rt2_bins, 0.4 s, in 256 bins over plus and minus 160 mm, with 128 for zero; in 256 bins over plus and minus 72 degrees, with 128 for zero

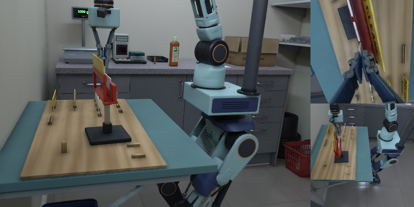R 484 101 251, 0 -1 -100, 100 9 0, 2. Base. Camera 583 1109 380, -27 -93 -26, -96 27 5

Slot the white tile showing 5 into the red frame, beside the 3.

0 129 128 120 128 128 128 255 128 128 128
